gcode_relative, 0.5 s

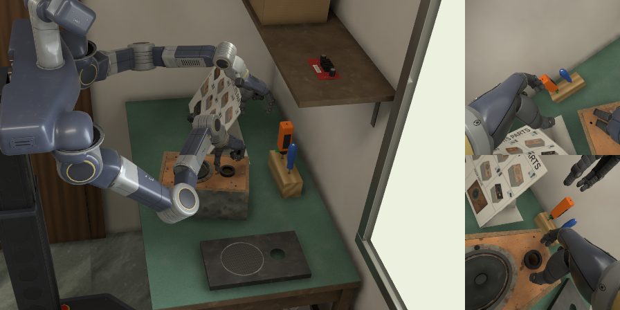R 539 132 179, 0 0 -100, 86 52 0, 75, tips 15 2 124, 24 91 125, 6 92 126, -10 40 66, -22 39 60. L 652 238 301, 0 0 -100, -100 1 0, 70, tips 15 -4 124, 24 -89 125, 6 -89 125, -10 -40 66, -21 -39 60. Base. Camera 156 -1340 1415, 20 76 -62, 97 -22 6

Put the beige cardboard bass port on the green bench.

T1 G91 G1 X0.8 Y-0.3 Z-5.8 A0.0 B0.0 C0.0 S64.3
T1 M100 (thumb) 0.0 5.3 0.0
T1 M100 (index) 0.0 -5.8 0.0
T1 M100 (middle) 0.0 -5.2 0.0
T2 G91 G1 X-0.4 Y-0.7 Z0.1 A0.0 B0.0 C0.0 S69.9
